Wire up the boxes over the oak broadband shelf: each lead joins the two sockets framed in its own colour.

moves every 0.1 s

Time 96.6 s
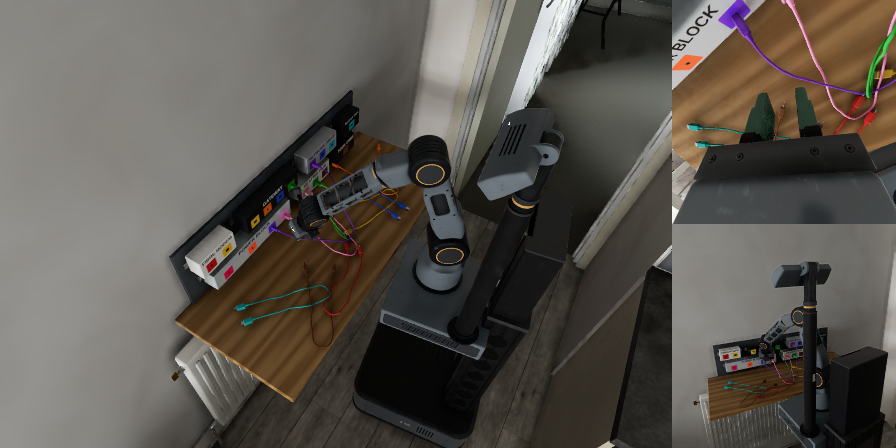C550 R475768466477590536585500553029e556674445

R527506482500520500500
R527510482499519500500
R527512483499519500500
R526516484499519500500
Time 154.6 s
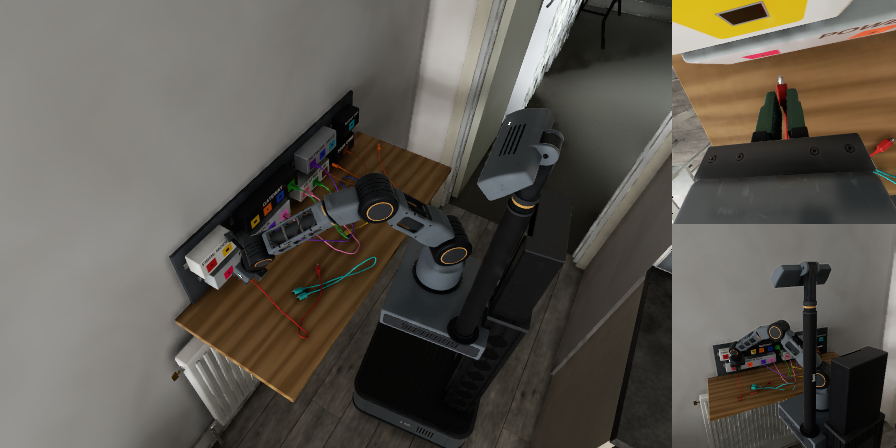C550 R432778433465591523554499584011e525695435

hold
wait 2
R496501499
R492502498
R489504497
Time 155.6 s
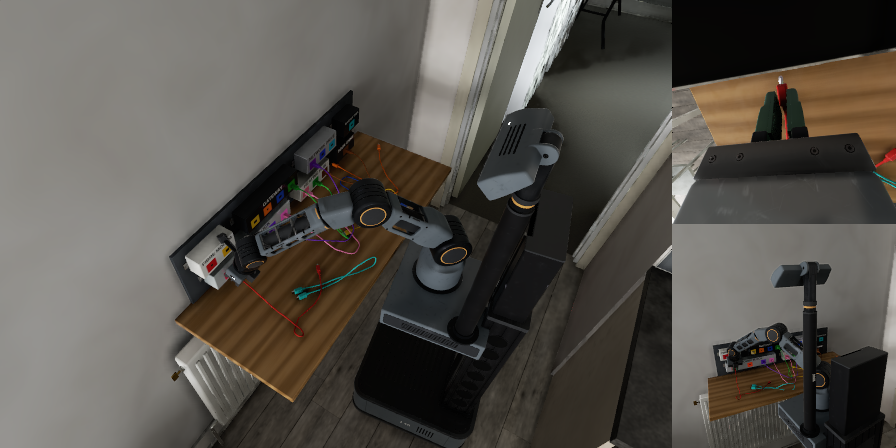C550 R426779433465591522553501585011e521699434

R496500503
R496500503
R496500503
R496500503501500501500
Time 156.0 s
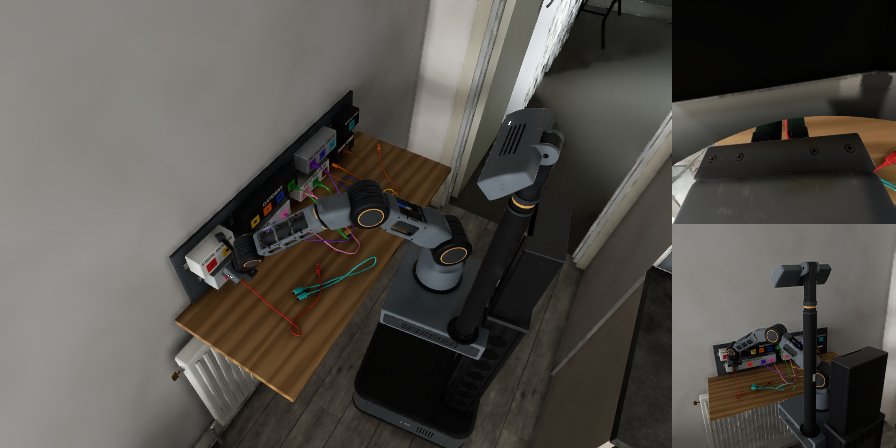C550 R425780434465591522553501585011e520701435

R494500505
R493500507
R492500508501500502500
R490500509
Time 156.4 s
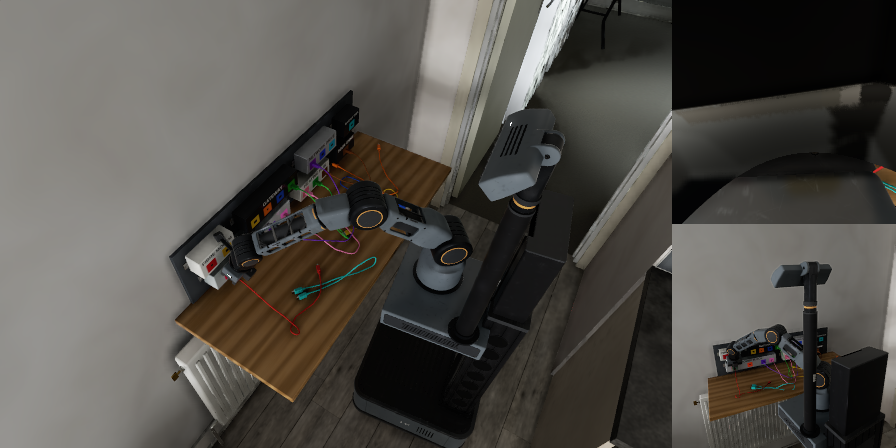C550 R423780435464591522553500585011e519702435

R490500509
hold
hold
R495500505501501502500
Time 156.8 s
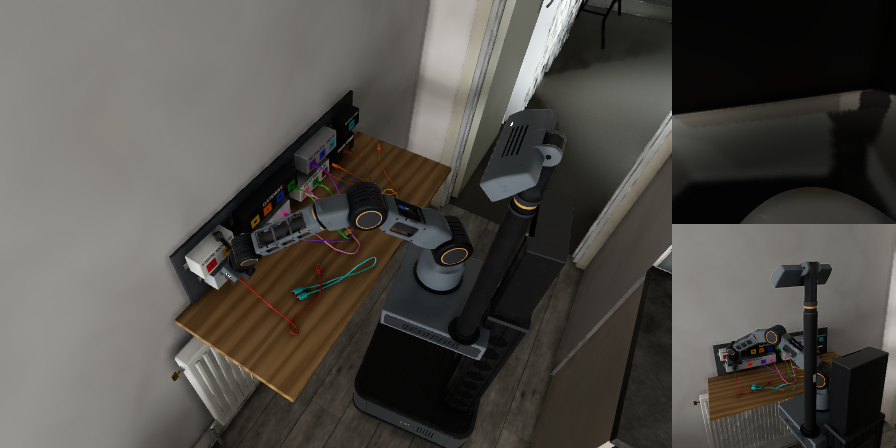C550 R423780435465591522553500585011e518702435

R498500503500501501500
R500499501
R502499499500500500500
hold
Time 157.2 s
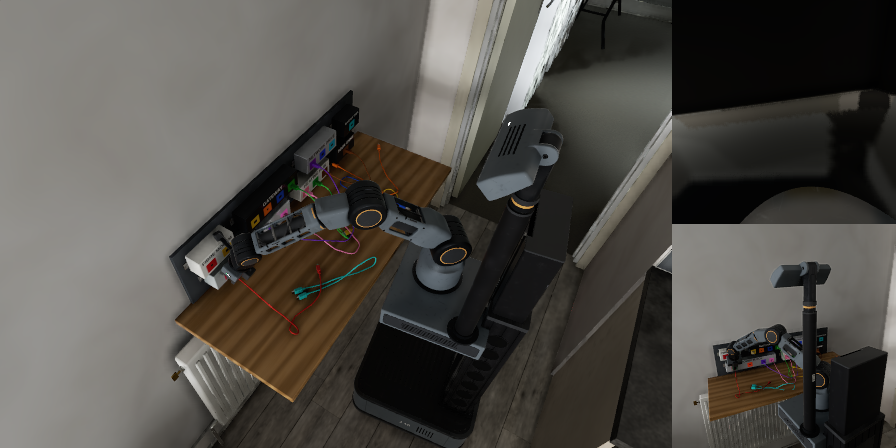C550 R423780435464591521553501585011e519701435

R502499499
hold
R502499499
R501499500500500500500 B500500500
hold
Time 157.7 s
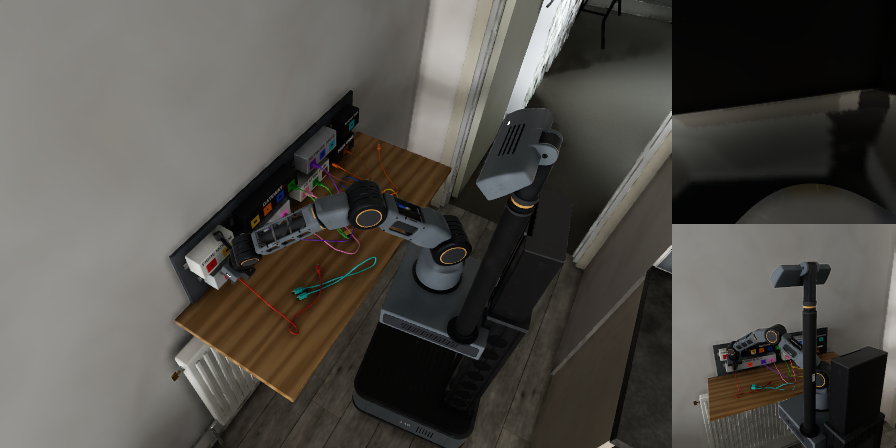C550 R423780435464591521553501585011e519702435

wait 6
R500500500500500500513
hold
hold
hold
hold
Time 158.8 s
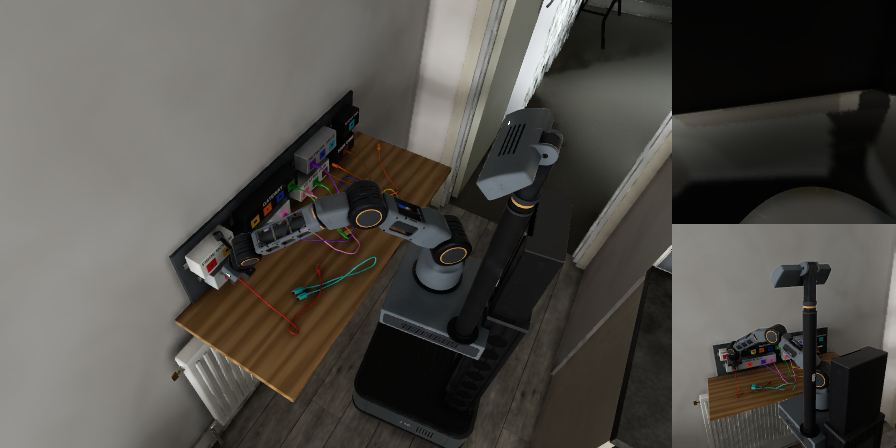C550 R423780435464591521553501585023e519702435

hold
R500500500500500500505
R505496497
R511490493
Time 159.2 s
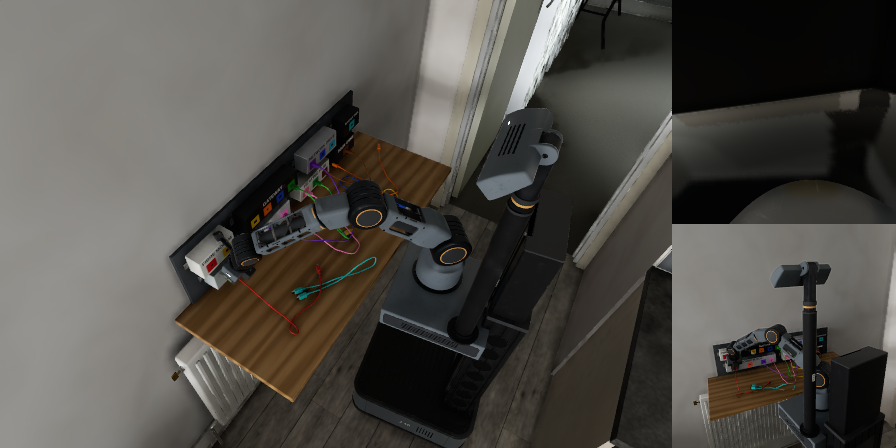C550 R423779434464591521553501585029e519701435

R522488493501503500500
R533490498501508500500
R542496505500513500500
R547502512500516500500
